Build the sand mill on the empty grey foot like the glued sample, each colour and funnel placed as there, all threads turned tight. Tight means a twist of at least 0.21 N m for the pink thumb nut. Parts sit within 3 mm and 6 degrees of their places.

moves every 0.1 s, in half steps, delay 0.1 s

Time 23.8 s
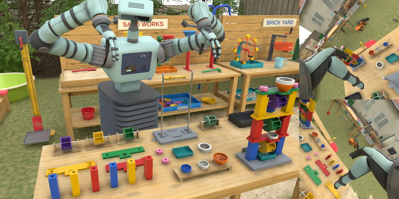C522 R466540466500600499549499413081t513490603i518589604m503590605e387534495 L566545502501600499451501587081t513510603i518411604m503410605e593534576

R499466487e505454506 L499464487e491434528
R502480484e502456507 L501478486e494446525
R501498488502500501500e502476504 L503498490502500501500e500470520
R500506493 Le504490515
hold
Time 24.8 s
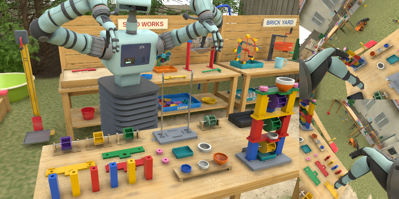C522 R466534465500600499549500413081t513490603i518589604m503590605e388523497 L566539501500600500451500587081t513510603i518411604m503410605e589517581

L504504488 B534493471
B543490464
B544488462
B538489467
B525492477
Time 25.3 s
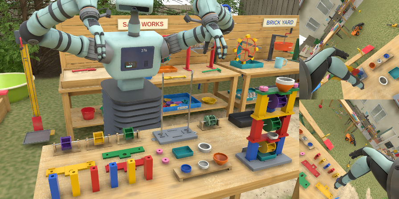C522 R458536443499600501539501408081t513490603i518589604m503590605e384522488 L561541467500600501461499592081t513510603i518411604m503410605e593517553

hold
hold
hold
hold
hold
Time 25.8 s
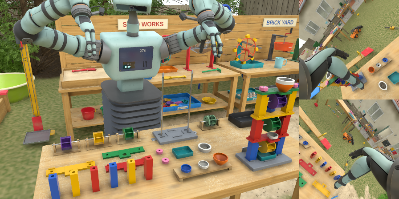C522 R452534444500600499536499407081t513490603i518589604m503590605e380522486 L557538465500600499464501593081t513510603i518411604m503410605e593516542

hold
hold
hold
hold
hold
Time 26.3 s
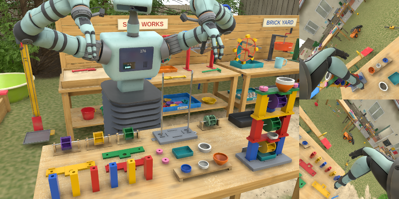C522 R453535442500600500536500407081t513490603i518589604m503590605e380522486 L557539463500600500464500593081t513510603i518411604m503410605e593517542

R521518505501500498500t500503501i500497501m500497500 L523508502498506506500
R541542508502500497500t500505501i500495501m500495500 L545520503496514512500
R559556511501502496500m500495500 L560524517495520516500
R568566515501502496500t500505500i500495500m500495500 L566524536495524521500
R570568519502500494500t500505500i500495500m500495500 L565522550493524522500
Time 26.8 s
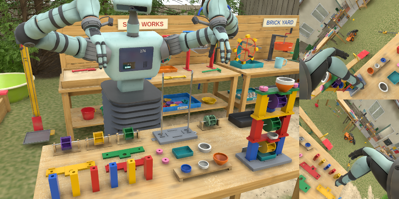C522 R463545443502600501535500406077t513495604i518584605m503585605e383524482 L567544465490600498475499597081t513510603i518411604m503410605e599523548

R570570519503500492500t500505501i500498500m500498500 L560520557495524524500
R569570518503502492500t500517501i500490501m500494500 L555520560498524523500
R568572515502502494500t500504500i500498500m500499500 L553518563499524522500
R567572514502502494500t500511500i500493500m500496500 L552518568499526522500
R567570517500500493500t500492499i500504499m500501500 L551518570501526523500
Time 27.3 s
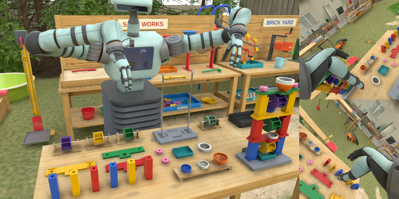C522 R483566448508600503534500406058t513506605i518576606m504579605e395532473 L582550481469595499498500600081t513510603i518411604m503410605e609533571

R567570520500500493500 L549516571503524522500
R567570520502502494500 L546516569505524521500
R566570519502502494500i500502500 L535512553504520518500
R566570519502502494500 L523508537503514512500
R566572519502500494500 L510504520
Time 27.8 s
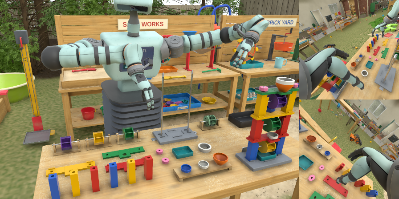C522 R502586452513599505533500406067t513500605i518579605m504580605e412544465 L594554498452587508518501598081t513510603i518411604m503410605e610534587

R565572520500500493500 L501500508502502501500
R565570520500502493500
R566570521502502494500 L496496502
R566570521502500494500
R565570520500500493500
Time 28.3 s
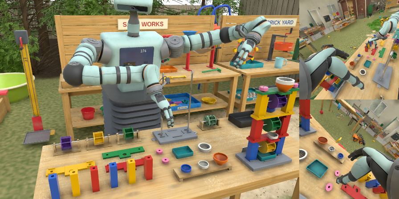C522 R522607458518598507532501405068t513499604i518579605m504580605e430559464 L595555500451587510520500598081t513510603i518411604m503410605e610534588

R565570520499502494500
R561566518499502494500
R549552514501500496500
R533534509501500496500
R514516505
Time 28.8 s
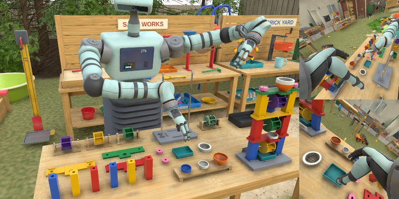C522 R538625463522597508532500405068t513499604i518579605m504580605e446573470 L595555500451587510520500598081t513510603i518411604m503410605e610534588

R502502501
hold
hold
R497498500
hold
hold
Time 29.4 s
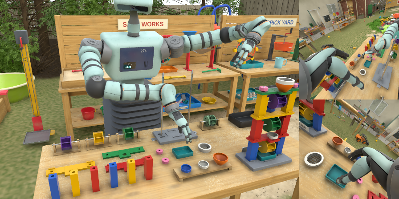C522 R540626463523597508531500405068t513499604i518579605m503580605e448575471 L595555500451587510520500598081t513510603i518411604m503410605e610534588

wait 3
R496494502 L493494502
R494492501
hold
hold
R496520502
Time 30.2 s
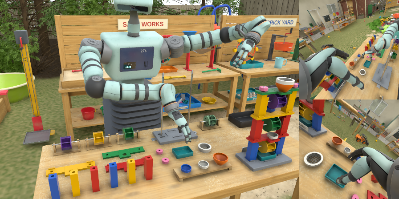C522 R539626463523597508531500405068t513499604i518579605m503580605e448575471 L595554500451587510520500598081t513510603i518411604m503410605e610534588

R496544502
R494562501
R494570501e504532515
R496558502e505526514
R496538502e505520511
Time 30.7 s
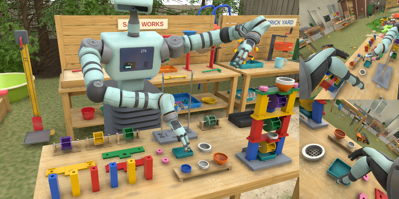C522 R539639463523597508531500405068t513499604i518579605m504580605e448581474 L595554500451587510520500598081t513510603i518411604m503410605e610534588

R496520502e502510507
hold
hold
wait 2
Rt500505500i500495500m500495500
hold
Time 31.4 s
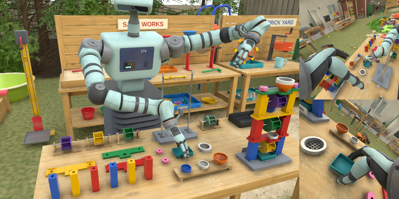C522 R538645463523597508531500405068t513499604i518579605m503580605e448584475 L595554500451587510520500598081t513510603i518411604m503410605e610534588

Rt500505500i500495500m500495500
Rt500505500i500495500m500495500
Rt500505500i500495500m500495500
Rt500505500i500495500m500495500
Rt500501500i500499500m500499500
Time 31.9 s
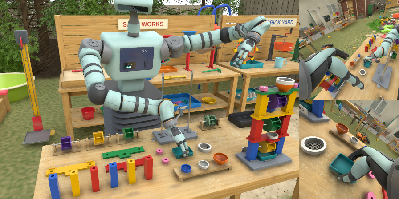C522 R538645463523597508531500405054t513506604i518572605m504572605e448584475 L595554500451587510520500598081t513510603i518411604m503410605e610534588

Rt500507500i500496500m500499500
Rt500514499i500492499m500497499
Rt501518498i500489499m500495499
R497482500
R497454500t501518498i500488499m500493499
R493428492
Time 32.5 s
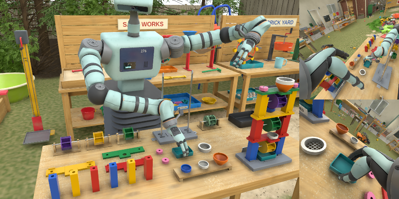C522 R538644463523597508531500405051t513507604i518571605m504572605e448583475 L595554500451587510520500598081t513510603i518411604m503410605e610534588

R486408485e486452475
R482398477e480442473
R479398472e479442475
R477400471e479442477
R477400471e479442482
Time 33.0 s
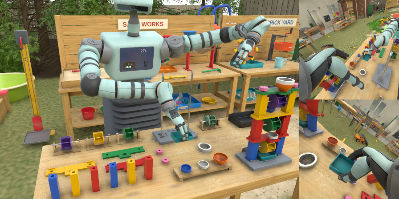C522 R535620458523597507531500405051t513507604i518571605m504571605e443570468 L595554500451587510520500598081t513510603i518411604m503410605e610534588

R479396475e482442484
R479396485e484440488
R483396500
R488396516500502500500
R491402536
